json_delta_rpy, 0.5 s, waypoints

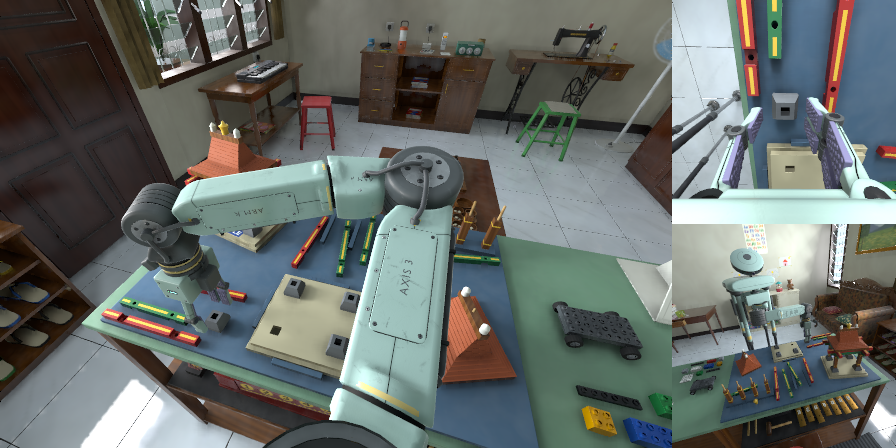R 557 227 72, 1 0 -100, 95 -32 1, 54. Base. Camera 240 -5 567, 75 -4 -66, -6 -100 0

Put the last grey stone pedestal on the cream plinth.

{"arm": {"position": {"x": -0.2, "y": -1.5, "z": -30.6}, "rotation": {"roll": -0.1, "pitch": 0.1, "yaw": 0.1}}, "base": {"forward": 0.0, "left": 0.2, "turn_left": 0.0}}
